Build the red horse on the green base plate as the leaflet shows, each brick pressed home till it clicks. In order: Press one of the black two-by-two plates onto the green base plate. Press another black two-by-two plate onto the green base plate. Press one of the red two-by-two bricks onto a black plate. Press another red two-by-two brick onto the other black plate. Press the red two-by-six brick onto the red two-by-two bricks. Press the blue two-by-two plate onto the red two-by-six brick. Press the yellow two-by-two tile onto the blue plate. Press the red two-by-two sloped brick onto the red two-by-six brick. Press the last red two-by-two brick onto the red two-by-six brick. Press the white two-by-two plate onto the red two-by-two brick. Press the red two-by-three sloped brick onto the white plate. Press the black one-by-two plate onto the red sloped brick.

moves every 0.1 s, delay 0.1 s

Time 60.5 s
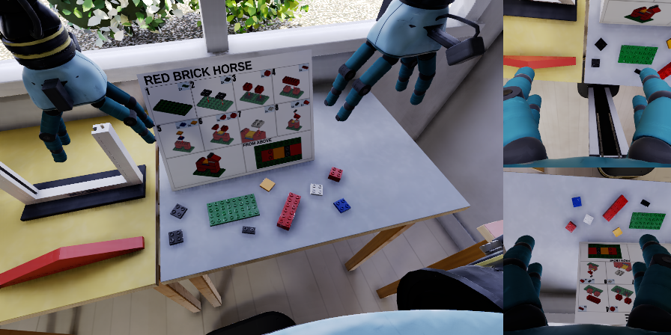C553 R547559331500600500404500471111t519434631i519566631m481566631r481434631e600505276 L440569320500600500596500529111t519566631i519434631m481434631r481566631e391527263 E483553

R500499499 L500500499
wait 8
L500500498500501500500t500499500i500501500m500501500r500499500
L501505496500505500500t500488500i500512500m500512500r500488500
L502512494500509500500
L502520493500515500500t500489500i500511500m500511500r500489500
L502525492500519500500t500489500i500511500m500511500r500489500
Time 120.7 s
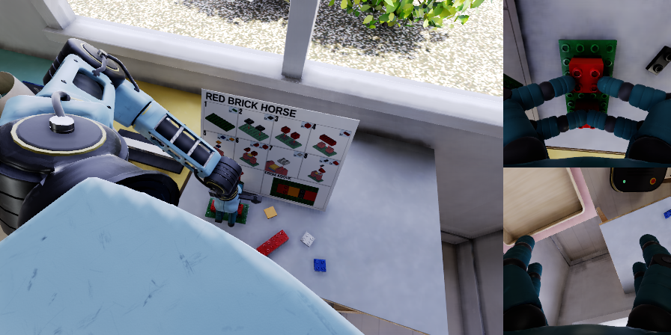C560 R616569204500600500424500565111t519434631i519566631m481566631r481434631e571522143 L483674317500600502480502402019t519517609i519481610m481494603r481506603e428570337 E540560

L499504499
L499505499
L499506499
L499508499
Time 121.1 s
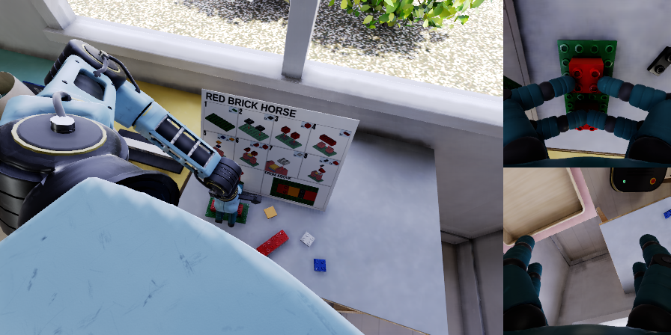C560 R616569204500600500424500565111t519434631i519566631m481566631r481434631e571522143 L483675317501600502480502402019t519517609i519481610m481494603r481506603e428570337 E540560

L500508499
L499508499
Lt500488492i500519487m500505497r500496497
Li500520486m500505496r500495496
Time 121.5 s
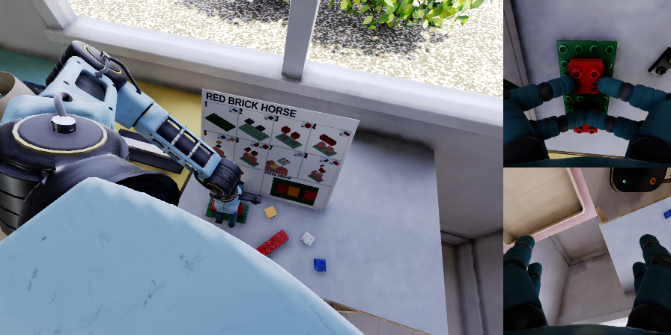C560 R616569204500600500424500565111t519434631i519566631m481566631r481434631e571522143 L483676317501600502480502402019t519517608i519481609m481494603r481506603e429571337 E540560

L499507500t500488492
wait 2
L499502500t500494496i500511494m500503498r500497498
L499498500t500500501i500500501m500500501r500500501
L500496500t500502500i500498500m500498500r500502500
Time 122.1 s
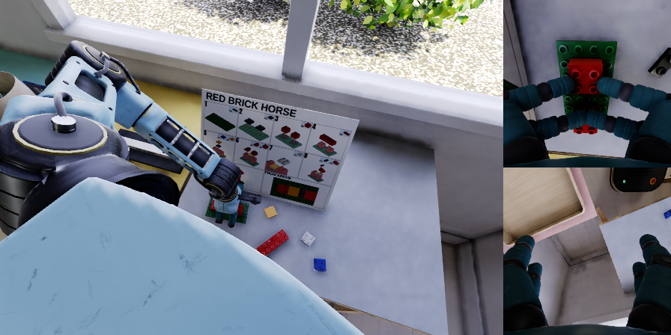C560 R616569204500600500424500565111t519434631i519566631m481566631r481434631e571522143 L483676317501600502480502402020t519517608i519481609m481494604r481506603e429570337 E540560

L500494499t500504500i500495500m500496500r500504500
L503489496500498500500t500509502i500492503m500486503r500514503
L507484493500495500500t500508503m500483506r500517506
L518485484500487500500i500496502m500485506r500515506
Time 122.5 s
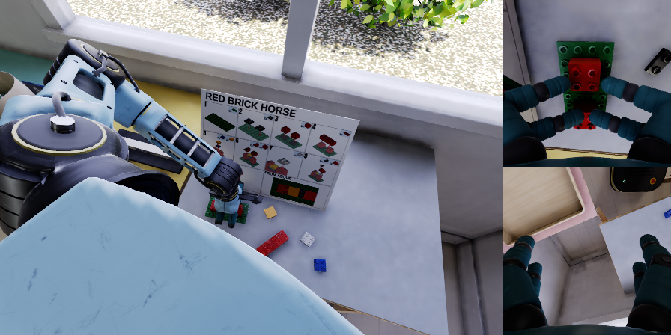C560 R616569204500600500424500565111t519434631i519566631m481566631r481434631e571522143 L483673316501600502482502402031t519523609i519475610m481487606r481513605e428570336 E540560

L530490476500478500500t500503501m500490504r500510504
L539494468499471500500
L543494465499468500500r500503502
L543494463499468499500e542526499
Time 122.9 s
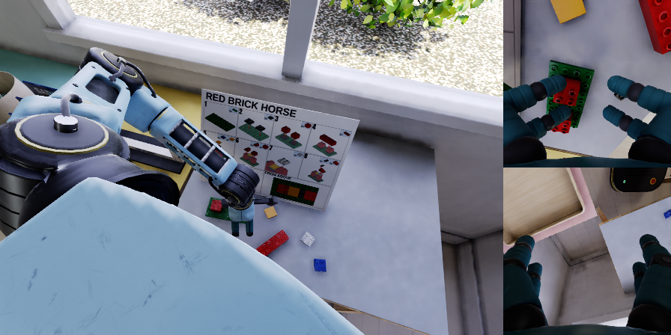C560 R616569204500600500424500565111t519434631i519566631m481566631r481434631e571522143 L494670308500600502508502400037t519527611i519473611m481474611r481526610e434574338 E540560

L542494464499468499500r500501501e541526496
L538495468499471499500
L532497472499475499500
L522503480499482499500
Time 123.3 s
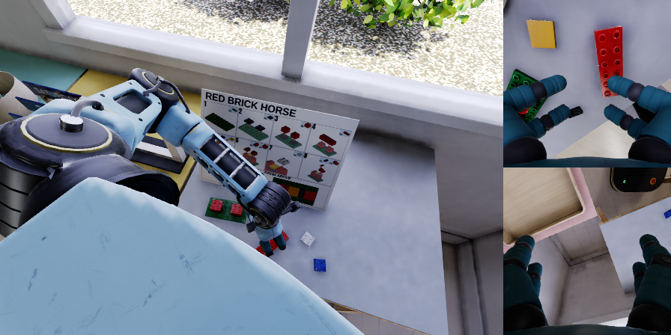C560 R616569204500600500424500565111t519434631i519566631m481566631r481434631e571522143 L508668296500600500545500410037t519527611i519473611m481474611r481527611e449583336 E540560

L513508487500488500500
L506508494500494500500
hold
hold
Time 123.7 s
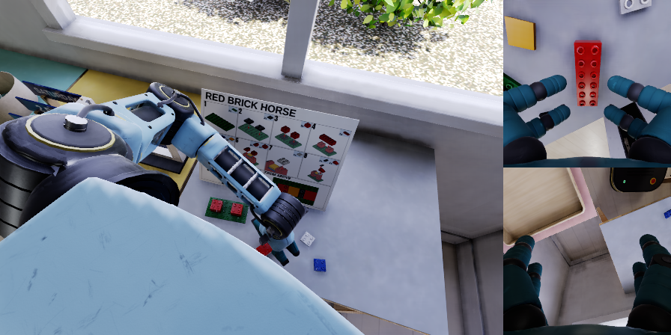C560 R616569204500600500424500565111t519434631i519566631m481566631r481434631e571522143 L513670292499600500557501418037t519527611i519473611m481474611r481527611e455589333 E540560

hold
L498507500
L498514500500500499500
L498518500
L499518500
